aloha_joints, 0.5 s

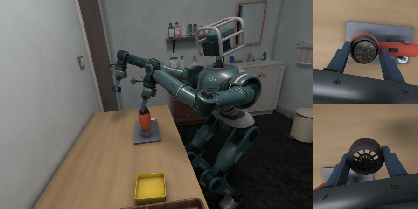R joints 110 33 -86 64 -93 94 -138, 621 -244 255, 36 -2 -93, -17 -98 -5, 57. L joints 94 14 -68 84 -102 99 42, 526 1 193, 31 -15 -94, -43 -90 0, 53. Torso joints 246. Base. Camera 733 777 530, -32 -87 -38, -92 38 -9
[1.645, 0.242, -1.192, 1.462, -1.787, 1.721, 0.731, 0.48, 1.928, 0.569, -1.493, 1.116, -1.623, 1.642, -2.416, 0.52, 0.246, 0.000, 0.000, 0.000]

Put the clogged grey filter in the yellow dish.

[1.645, 0.242, -1.192, 1.462, -1.787, 1.721, 0.731, 0.35, 1.928, 0.569, -1.493, 1.116, -1.623, 1.642, -2.416, 0.43, 0.246, 0.000, 0.000, 0.000]
